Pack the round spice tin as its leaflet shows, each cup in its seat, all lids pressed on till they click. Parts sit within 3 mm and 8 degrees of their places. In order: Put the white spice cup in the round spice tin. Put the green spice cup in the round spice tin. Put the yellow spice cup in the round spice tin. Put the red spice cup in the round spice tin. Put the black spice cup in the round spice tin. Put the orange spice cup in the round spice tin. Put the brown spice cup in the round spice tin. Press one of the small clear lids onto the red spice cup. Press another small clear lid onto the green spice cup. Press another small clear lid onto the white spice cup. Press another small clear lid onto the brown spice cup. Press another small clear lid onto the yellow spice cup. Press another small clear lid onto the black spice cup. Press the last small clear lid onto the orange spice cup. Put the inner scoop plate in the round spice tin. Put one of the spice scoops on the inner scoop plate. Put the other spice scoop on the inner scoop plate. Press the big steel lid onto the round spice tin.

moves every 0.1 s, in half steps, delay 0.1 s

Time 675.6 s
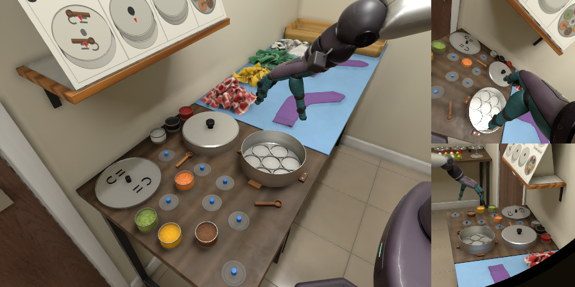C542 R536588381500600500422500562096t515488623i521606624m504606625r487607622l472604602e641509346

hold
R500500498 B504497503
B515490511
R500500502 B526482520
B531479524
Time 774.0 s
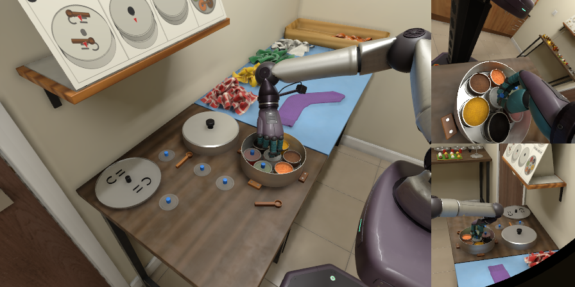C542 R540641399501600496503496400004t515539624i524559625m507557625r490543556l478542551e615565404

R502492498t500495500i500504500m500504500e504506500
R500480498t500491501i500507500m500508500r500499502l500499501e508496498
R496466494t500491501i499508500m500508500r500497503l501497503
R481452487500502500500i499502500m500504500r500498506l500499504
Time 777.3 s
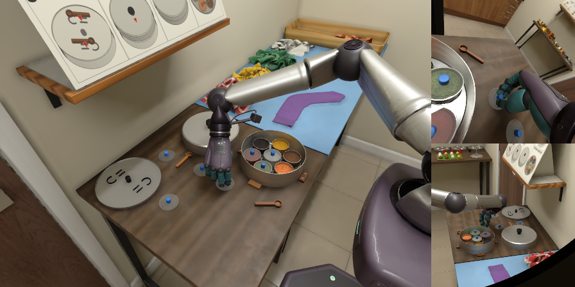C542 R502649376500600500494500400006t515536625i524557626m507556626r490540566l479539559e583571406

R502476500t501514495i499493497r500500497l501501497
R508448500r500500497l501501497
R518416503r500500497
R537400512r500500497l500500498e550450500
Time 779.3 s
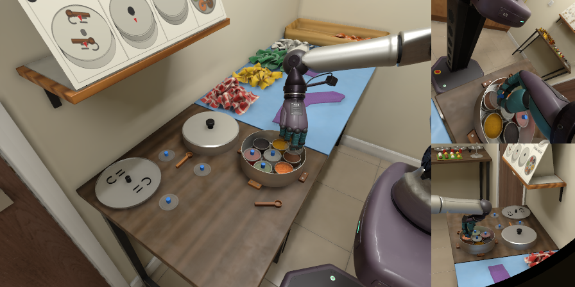C542 R556632397501600500491500400003t515538624i523557625m505556625r490543556l478542551e633556397

hold
hold
hold
R498500496
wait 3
R500512498498500498500
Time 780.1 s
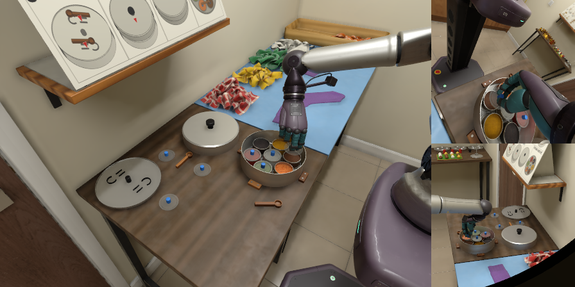C542 R556633396501600500491500400003t515538624i523557625m505556625r490543556l478542551e633556397

R502526498
R500536500498500498500e490528510
R500536500
R500532498
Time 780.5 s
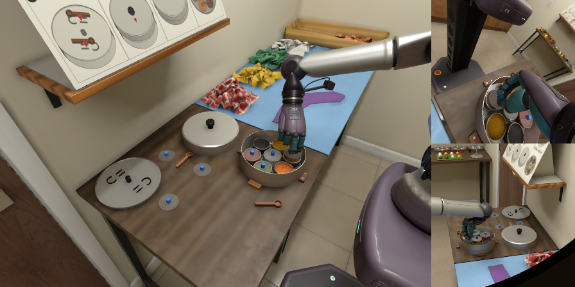C542 R556638397502600499491499400003t515538624i523557625m505556625r490543556l478542551e632560398

R502528496
R500524496
R500522498
R500520498m500494497r500501500
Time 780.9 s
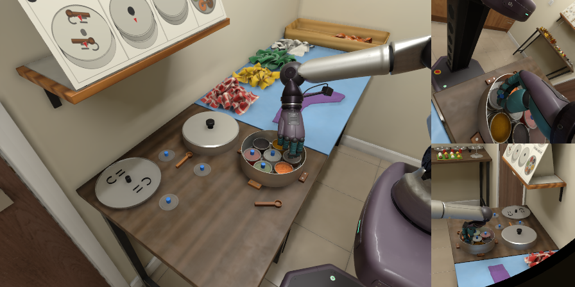C542 R556641396502600499491499400003t515538624i523557625m505555625r490543556l478542551e632562398

Ri499491497m500493497
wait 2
R500512498t500509498i499496499m500497499
R500506498t499500500i499500500m500501500
R500500498t499498500i499502500m500504500
R500492498t500495500i500504500m500505500
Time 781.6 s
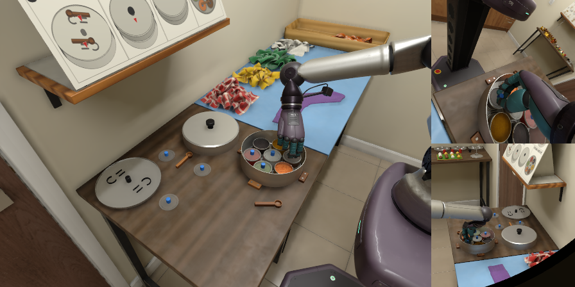C542 R556641397502600499491499400003t516538624i524558626m506555625r490543556l478542551e632561399

R500476498t499490500i500508500m500510501r500499502l500499501
R496460498t499490500i500508500m500510501r500498505l500500503
R476446499500506500500t500495500i499504500m501505501r500499504l500499503e490480500
R448444502500514500500t500499500r500497504l501498506e474482507
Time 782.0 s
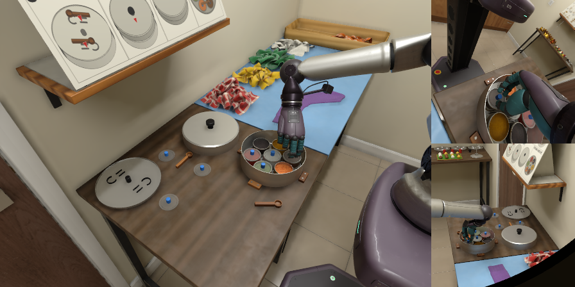C542 R555638397502600499491499400020t515529624i524565626m506565625r490542558l478541552e632559398

R412456508500524500500i500499500r500498504e449490518
R384472511502530500500l500500503e429496525
R366486512502534500500r500500502l500500502e411506530
R360494512502536500500r500500502
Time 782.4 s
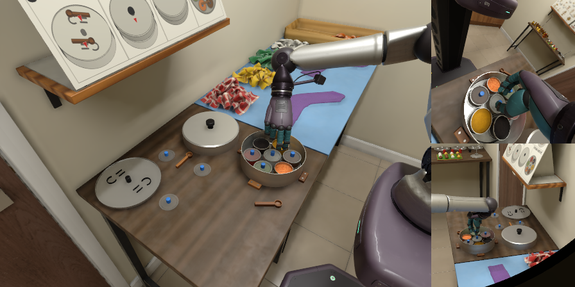C542 R543630398502600499480499402022t515528624i524566626m507566626r490539563l479539558e624557400

R360500512502536502500
R360504514502536502500r500501501
R360506514502536502500r500501501
R360510514502538502500e402516508
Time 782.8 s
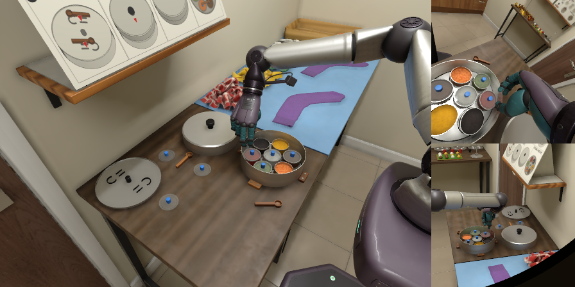C542 R519630400502600499460500409022t515528624i524566626m507566626r490540565l478539559e608558405

R360514514502538502500e402522504
R362518512502538504500e400524500
R362520514502536504500e396524495
R362524514502536502500e393524487
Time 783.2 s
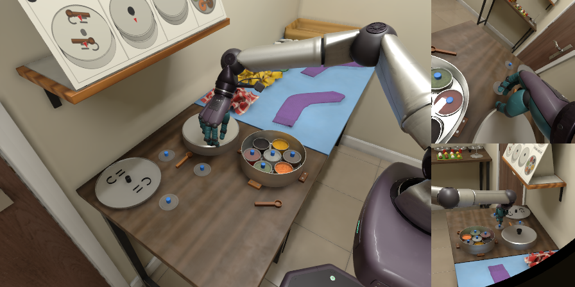C542 R492633403502600499438500421022t515528624i524566626m507566626r490540566l478539559e586562405

R362526514502536502500e389528481
R364528514502536502500e389528473
R372526514504534502500e395534469
R384524513504532502500e400530464
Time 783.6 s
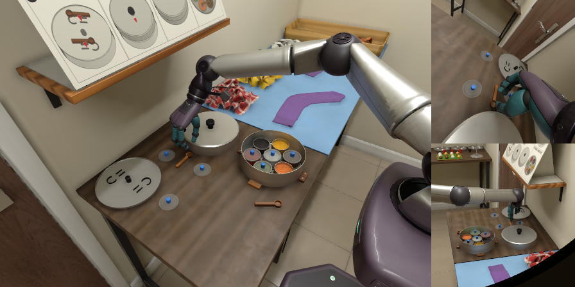C542 R468637406501600499423500436022t515528624i524566626m507566626r490540566l478539559e567567401

R412518510502524502500
R440512507502516502500
R470506503502510502500
hold
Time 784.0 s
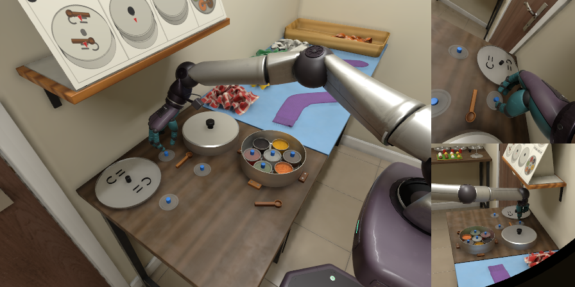C542 R453640407501600499415500447022t515528624i524566626m507566626r490540566l478539559e556571396

R498500500
hold
hold
hold
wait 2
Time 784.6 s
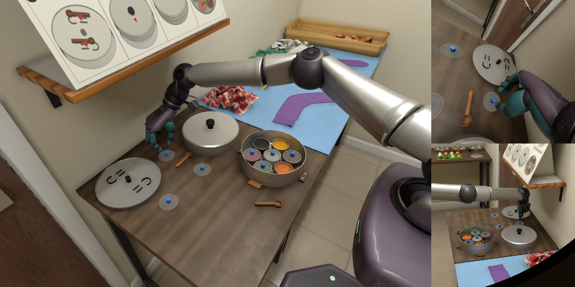C542 R452641407500600500415500448022t515528624i524566626m507566626r490540566l478539559e556571396

R504498500
hold
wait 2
R502512500
R502528500
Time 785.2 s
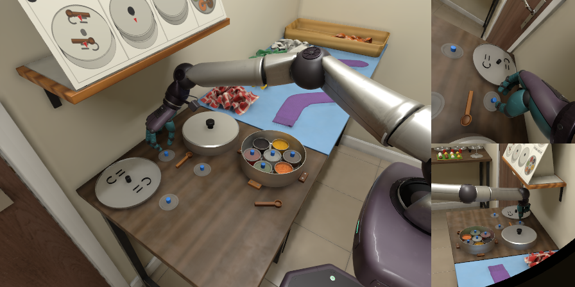C542 R452641407500600500415500448022t515528624i524566626m507566626r490540566l478539559e556571396

R504540500
R504542500t500505500i500494500m500494500
R502534500
R502522498t500505500i500494500m500494500
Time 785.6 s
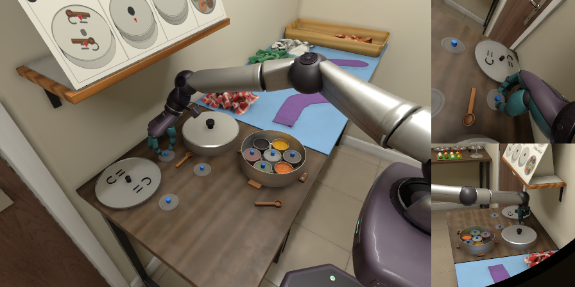C542 R452648408500600500415500448014t515532624i524561626m507561626r490540566l478539559e555575396

R502512498t500504500i500494500m500494500
Rt500504500i500494500m500494500
Rt500504500i500493499m500494499
Rt500503499i499497499m500497499
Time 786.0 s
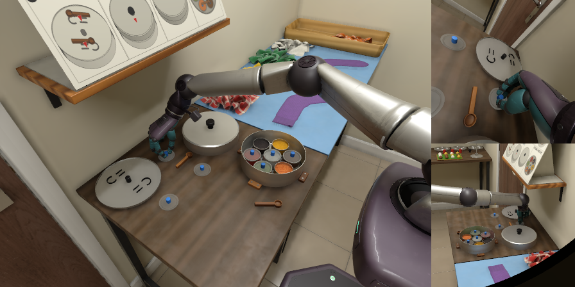C542 R452649407500600500415500448006t515534625i524556626m507556626r490540566l478539559e555575396

Rt501510497i498496498m499496497r500500498l500500499
Rt502516494i498494497m499493496r500500497l501500497
R502490500t502518494i498492497m499492496
R502474500t502517494i498491497r500500497l501501497
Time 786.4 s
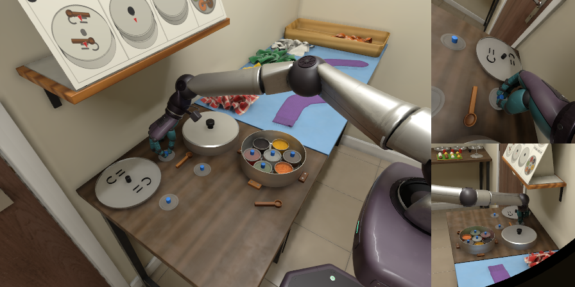C542 R452649408500600500415500448004t515536624i524555625m506555625r490540563l479539557e555575396

R514450499500502500500r500500497
R534428501500506500500m500491496l500500498
R564420505500514500500t501513495i498492497m500493497r500500497l500500498e581432530
R594426508500522500500t501511496i499493497m500494497l500500498
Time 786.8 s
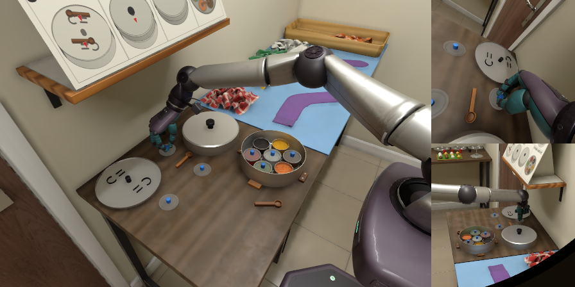C542 R455641408500600500413500450003t515537624i524555626m507555626r490540561l479540555e558570398

R616444507500526500500m499494497r500501497l500501498
R628462506498528500500t501513496m499493497l500501498
R632476504498530500500t501515495i498493498
R634482504498530500500t502517494i497492497m499492496r499501499l500501499
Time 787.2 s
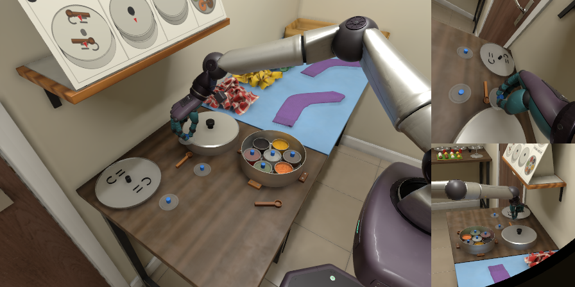C542 R478631410500600500406500466003t515536624i525555625m506555626r490541557l479541552e585553403

R634488502498530500500e623434485
R636492500498530498500e619440477
R634494498500532498500m500492496r500501499e615442467
R634496498500532500500e608442459
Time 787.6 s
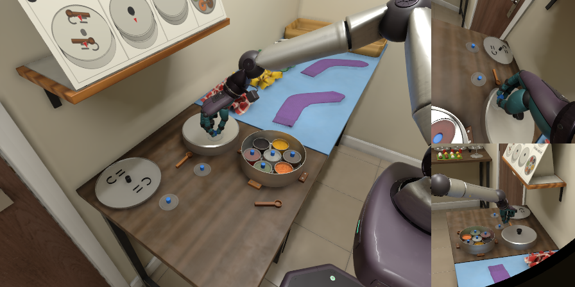C542 R501630410500600500401500484003t515537624i524555626m505555625r490542557l478542551e606542400

R636498498500530500500e604444451
R636498498498530500500e600448446
R636500498498530498500e595454440
R634500498500530498500e593458434
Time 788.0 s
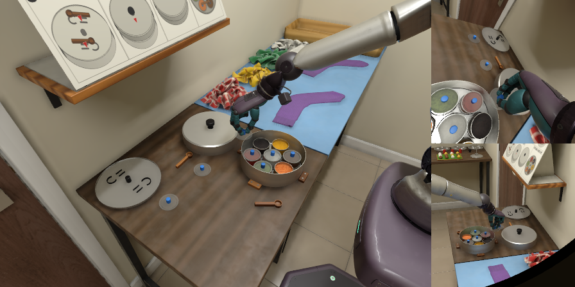C542 R524629411499600500400499502003t515537624i524555626m506555625r490542556l478542551e624532391

R628502496500530498500
R620506497500528500500
R596510498500522500500
R568516499500514500500
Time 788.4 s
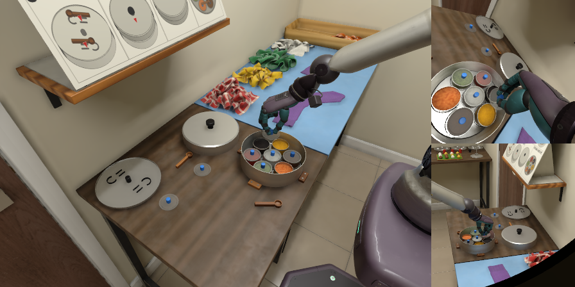C542 R543630411500600500402500518003t515537624i524555626m506555625r490542556l478542551e635528382

R536516498
R516510497
R504504498500502498500
Rt501516494
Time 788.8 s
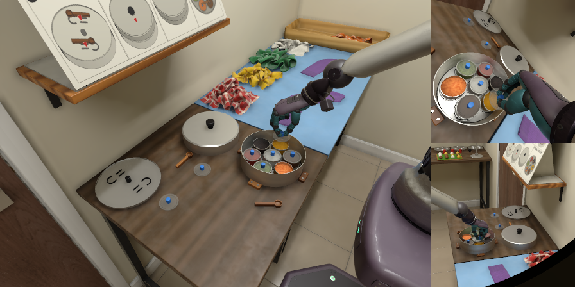C542 R549632411499600500402500522003t515537624i524555626m506555625r490542556l478542551e641528378

hold
R500498498500500500500
R502500498
R502512498498500504500
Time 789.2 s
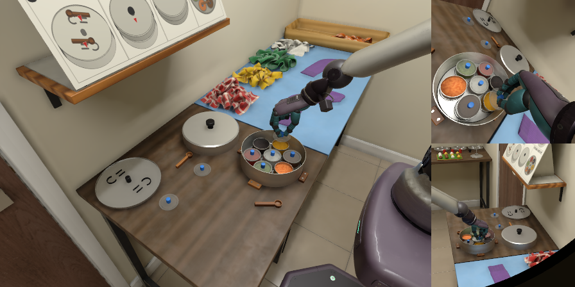C542 R549632411500600500403500523003t515537624i524555626m506555625r490542556l478542551e640527378

R504528498498500506500
R504536498498500506500
R502538498
R500532498500500502500
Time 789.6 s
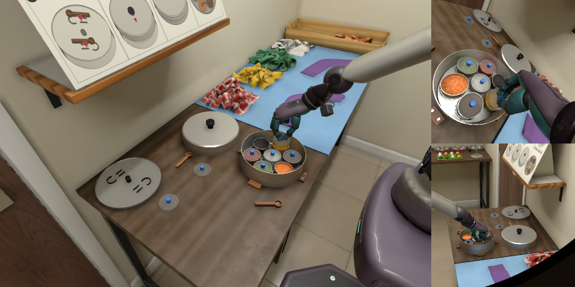C542 R550638411497600498403497523003t515537624i524555626m506555625r490542556l478542551e642532380

R500528498
R500524498
R500522498
R502520498
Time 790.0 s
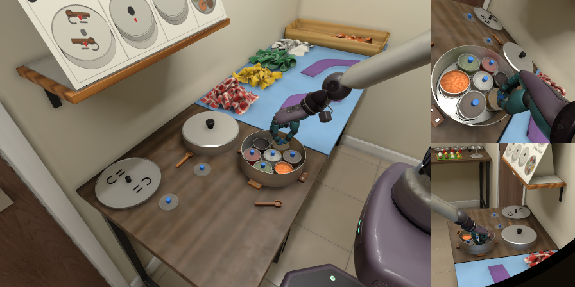C542 R550641410496600499403497523003t515536624i524555625m506554625r490542556l478542551e642534382

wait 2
R500512500t501512496i499493497m500494497
R500506500t500504499i500498499m500498499
R500500500t500499500i500501500m500501500
R500492498t500497500i500503500m500503500
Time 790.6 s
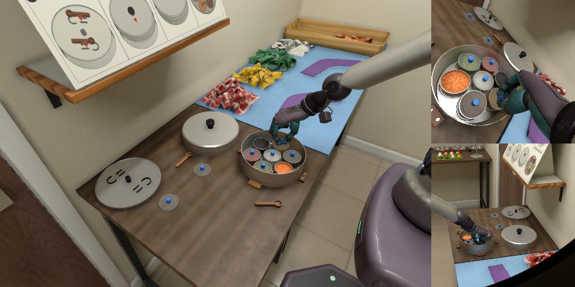C542 R550641410497600499403497523003t515537624i524555625m506555625r490542556l478542551e641534382

R500478498t500495500i500505500m500505500
R498460498t500491500i500510500m500510500r500500503l501498502
R492440496500498500500t500493500i499508500r500499504l500499503
R478428491500494500500t500497500m500505500r500500505l501498506
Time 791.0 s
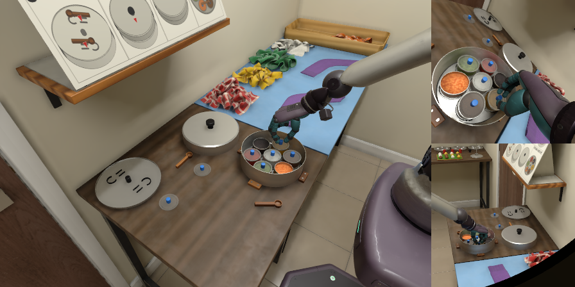C542 R549637411497600499403497523019t515529624i524563625m506563625r490542558l479541552e642531380

R447436482500486500500i500501500r500499504l500499504
R417454474502478500500t500501501r500500503l500500503
R390480467502472500500r500500502l500500502
R378500463502468498500r500500502
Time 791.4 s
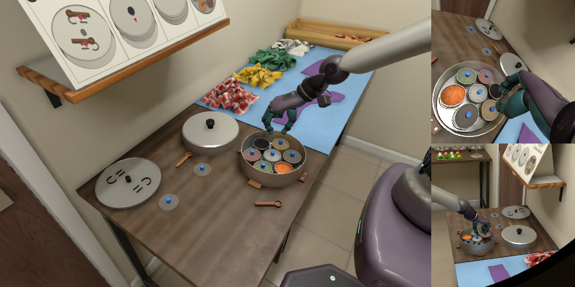C542 R542628408497600499401497516023t515528624i524566625m506566625r490541563l478540557e639528379

R374516459502466498500
R372524460502466498500r500499501l500500501
R374526459502468500500r500499501e393544563
R374526459502468500500r500499501
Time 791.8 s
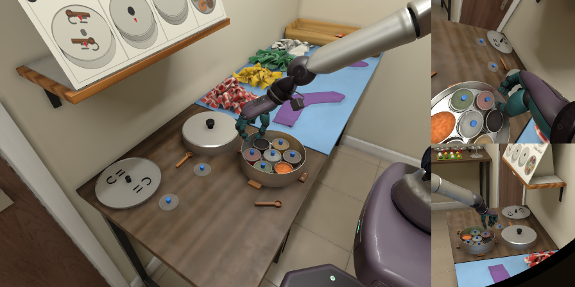C542 R518630401499600499400499494022t515528625i524566625m506566625r490541565l478539559e617532393

R376526461502468500500r500499501
R376528461502468500500r500500501
R384530463502470498500
R398532466500472498500
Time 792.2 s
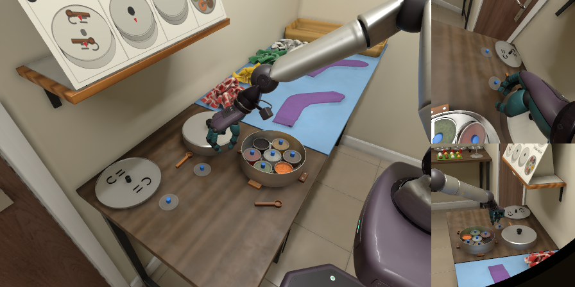C542 R499634396499600500403499477022t515528625i524566625m506566625r490540566l478540559e603539399

R427530475500480500500
R455526484500488500500
hold
R494506496
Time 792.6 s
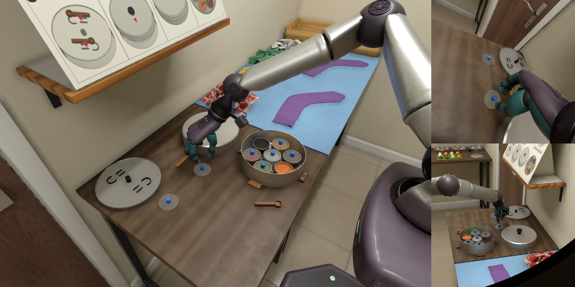C542 R484640391501600499407501464022t515528625i524566625m506566625r490540566l478540559e587549402

hold
hold
hold
R502514500
R502528500
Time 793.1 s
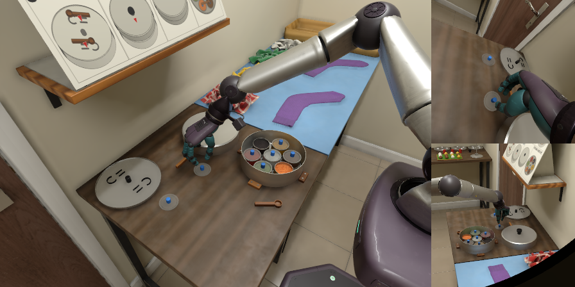C542 R484641391501600500407500464022t515528625i524566625m506566625r490540566l478540559e587549402

R500540500
R500540498t500506500i500495500m500496500
R502534498
R502522498t500506500i500495500m500496500
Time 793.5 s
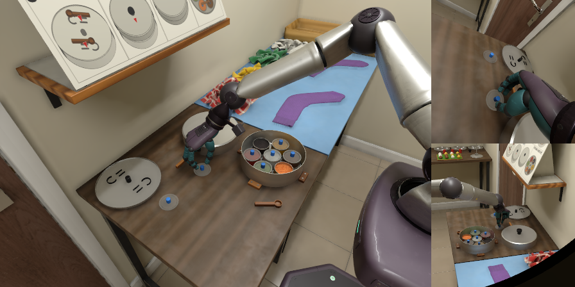C542 R484646391501600500407501464020t515529625i524565625m506565625r490540566l478540559e586552403

R502512498t500506500i500495500m500495500
Rt500505500i500495500
Rt500506500i500494500m500495500
Rt500501499i499499499m500495500
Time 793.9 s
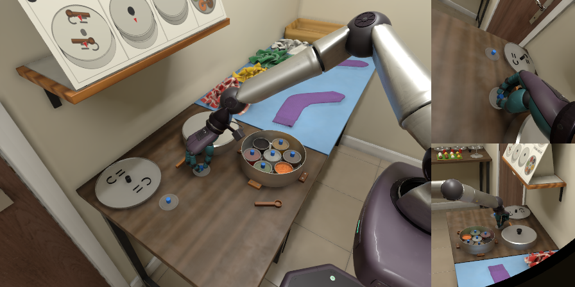C542 R484649391501600500407500464007t515536625i524559626m506559625r490540566l478540559e585554403

Ri499500499m500498500
Rt501510497i499495498m500498498r500500499
Rt502517495i499492498m500496497r500500497l501500498
R502496500
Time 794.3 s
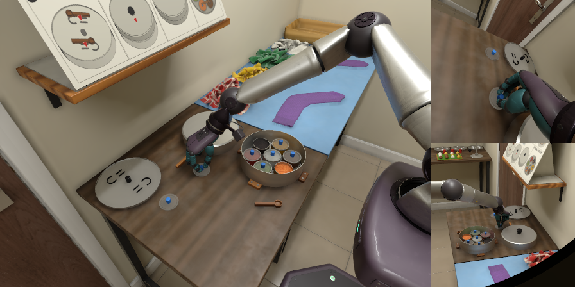C542 R484650391501600500407500464005t515537625i524557625m506557625r490540566l478540559e585554403

R502484500i498492498m500495498r500500497l501501497
R504466500t501513496r500500497
R516440505500498502500i498491497r500500497l500500498e530472495
R535418513m500494497r500500497l500500498e554464494
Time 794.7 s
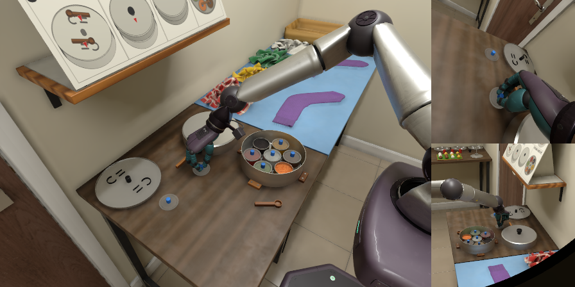C542 R484646391501600500407500464003t515539625i524557626m506557625r490540562l479540556e587551403

R563414525500498500500e580466493
R586424534500498500500r500501497l500501498
R602444542500496500500t502515495m499493497l500501498
R610458545t503517494i497491497r500501498l500501498
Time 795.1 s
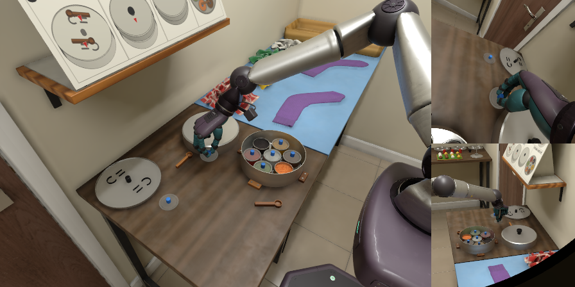C542 R495633395500600500407500463003t514539625i525557626m506557625r490541558l479541553e603546401

R614470547498496498500t503519493i497490496m500492496r500501498l500501498
R616478547498496498500i497489496m500492496
R618486547498494498500r499501499
R616492545r499502499e597520476
